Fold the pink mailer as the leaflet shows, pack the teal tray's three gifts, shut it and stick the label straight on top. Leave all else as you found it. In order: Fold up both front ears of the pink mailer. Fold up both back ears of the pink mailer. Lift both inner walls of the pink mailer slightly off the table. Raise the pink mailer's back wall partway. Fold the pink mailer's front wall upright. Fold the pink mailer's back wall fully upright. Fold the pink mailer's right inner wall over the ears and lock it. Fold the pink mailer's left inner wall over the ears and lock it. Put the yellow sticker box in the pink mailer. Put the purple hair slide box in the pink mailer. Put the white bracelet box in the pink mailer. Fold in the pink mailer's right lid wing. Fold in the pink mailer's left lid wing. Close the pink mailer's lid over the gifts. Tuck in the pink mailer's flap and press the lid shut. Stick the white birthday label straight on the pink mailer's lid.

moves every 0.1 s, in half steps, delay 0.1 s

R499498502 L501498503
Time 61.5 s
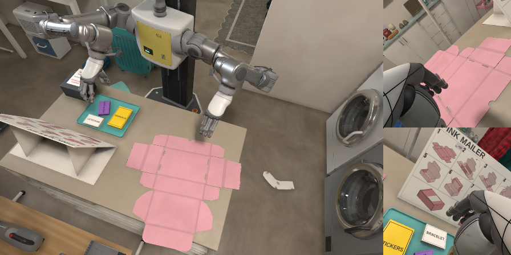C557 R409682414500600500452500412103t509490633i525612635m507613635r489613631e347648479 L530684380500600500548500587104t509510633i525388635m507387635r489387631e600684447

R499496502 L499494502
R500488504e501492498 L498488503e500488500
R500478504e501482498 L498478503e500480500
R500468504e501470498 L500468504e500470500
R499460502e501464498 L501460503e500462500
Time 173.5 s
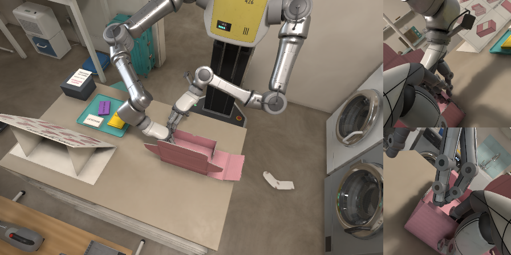C557 R484714367514598488594483470003t517543632i526562634m507563634r489564631e430646459 L496700392488598484561521577104t509510633i525390636m507387635r489387631e602682409

Rt502531484
Rt502531484
Rt502531484
Rt502531484
Rt501531484 L503502499
Rt501531484 L504510500500498500500
R502502501t501531484 L504516500
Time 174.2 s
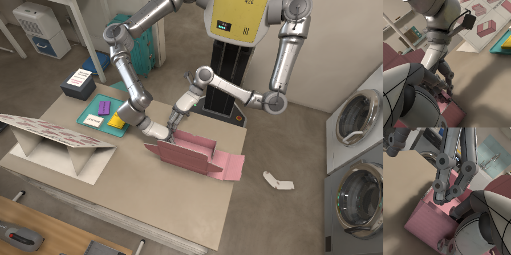C557 R484714367514598488594483470003t517543632i526562634m507563634r489564631e430646459 L496701392488598484560521577104t509510633i525390636m507387635r489387631e603683409

Rt501531484 L503514499
Rt501531484 L503512499
R502504501501500503500t501531484 L503516502
R502506501503500507500t501531484 L503520502e506502502
R502508501504500509500t501531484 L503524499
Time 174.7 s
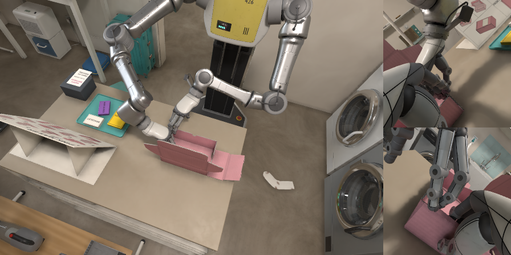C557 R484714367514598488594483471003t517543632i526562634m507563634r489564631e430646459 L497704392488598483560521577104t509510633i525390636m507387635r489387631e603684410

R503510499505500508500t501531484 L502526497m500502501
R502510501503500507500t501531484i496483493r500497499 L502528497
R502510501t501532484 L502526497m499504503
Rt501532484
Rt501532484 L500524496m500505504
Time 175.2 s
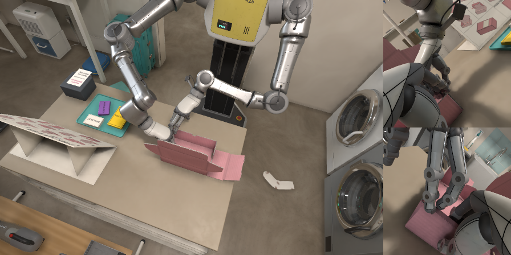C557 R484714367508599490595489470003t517543632i524562634m507562634r489564631e431644457 L497706392485597480559526576104t509510633i525390636m507384633r489387632e605685411

Rt501532484 Lm500506504
R500510500502502501500t501531484 Lm500506504
Rt501532484 Lm500507504
Rt501532484 Lm500507504
Rt501532484 L502526497m500507504
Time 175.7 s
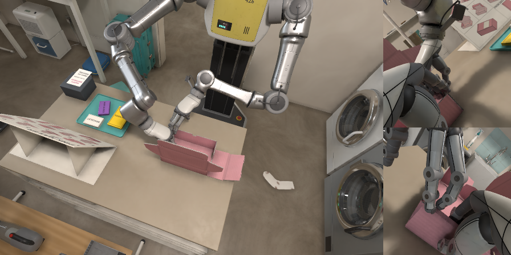C557 R484714367508599490595490470003t517543632i524562634m507562634r489564631e431644457 L497706392484596479559527576104t509510633i525390636m506385634r489387631e605685411

Rt501532484 L503532495m500508504
Rt501532484 L503538495m500508504
Rt501531484 L504544493m500509504
Rt500531484 L504546493
Rt500532484 L504546493m499511505
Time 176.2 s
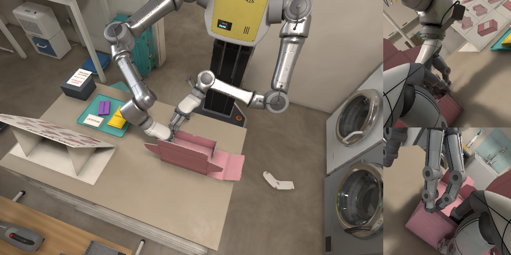C557 R484714367507599490595490470003t517543632i524562634m507563634r489564631e431644457 L497706392483596477559529576104t509510633i525390636m507383634r489387631e607686412

Rt500518492i499491496m500495498r500498500 L503546492m499513505
R500508500t500502500i500499500m500499500r500499500
R500506500t500499500i500501500m500501500r500501500 L502542489i500498499m499515505
Lm499516506
Rt500500499i500501500m500501500r500502500 L501540491i499497499m498517506
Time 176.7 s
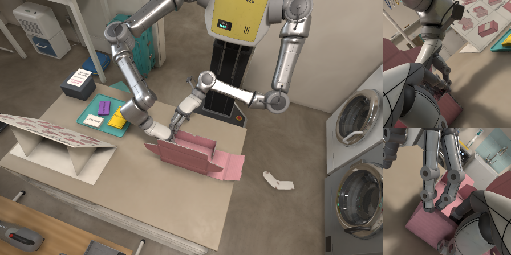C557 R484714367507599490595490470007t517540633i524563635m507564635r489564631e431645457 L498707393481595476558531575104t509510633i525390635m507382634r489387631e607687413

Ri500501500m500501500 Lm498518506
Lm498519505
Lm499520505
Li501501500m499524505
Lm499527505
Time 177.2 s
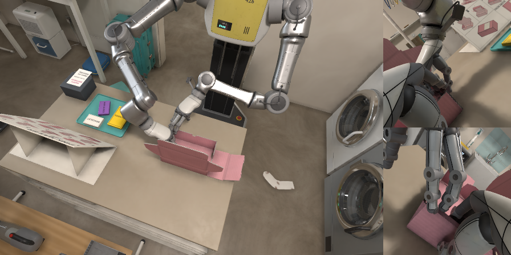C557 R484715367507599490595490470008t517540632i524565635m507565635r489566631e431645457 L497707392482595476559530575104t509510633i524386634m506378634r489387632e607686412

Lm499530504
L505532496m499531504
L502518497m499533504
Rt500497500i500502500m500503500r500503500 L501504498m499534503
R502498501501500503500i500503500 L500496500i499497499m500535502e484484485
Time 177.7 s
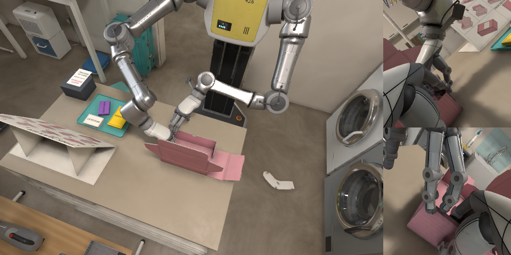C557 R484715367508599490595490470009t517540632i524565635m507565635r489566631e431645457 L497707392483596477559528575104t509510633i525391636m506380635r489387632e606685411

R503496502 L502492504m500534501
R505494503501500503500t499493501i500506500m500505500r500505500 L506492506m500529500
R503494502t498490501i501507500m500507500r500506500 L504494505
Rt498491501r500506500 Li501498499m499512499
Rt499494501r500503500 Lm500501500
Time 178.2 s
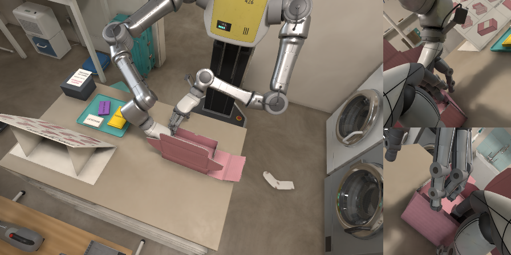C557 R484715367506599491595492469023t516532633i524572635m507572635r489572631e430643457 L497703392486597481560523577095t509510633i524390636m506409636r489387632e604684410

Lm500496500
Li500496499m500493501
Lm500488501
Lm500488502
Lm500486500
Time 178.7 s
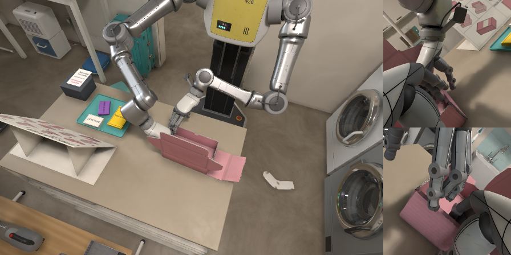C557 R484715367506599491595492469032t515526634i525574635m507575635r489575631e430643457 L497703392487598483560521577099t509510633i525389635m506402636r489387632e603683410

Lm500488500
Lm500489499
Lm500494499e499508509
Lm500499499e494526532
Le489540550
